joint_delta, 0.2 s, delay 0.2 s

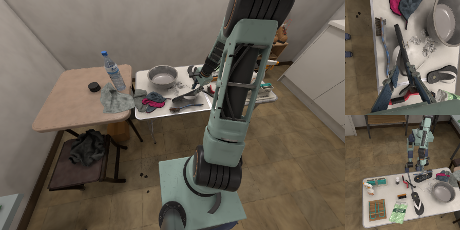R joints 19 35 -1 105 24 29 35, 566 -131 146, 28 10 -95, 92 25 30, 28. Torso joints 306. Base. Camera -11 124 729, 55 -9 -83, -16 -99 0

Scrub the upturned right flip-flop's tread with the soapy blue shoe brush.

R505579516405498733525500 B500500500
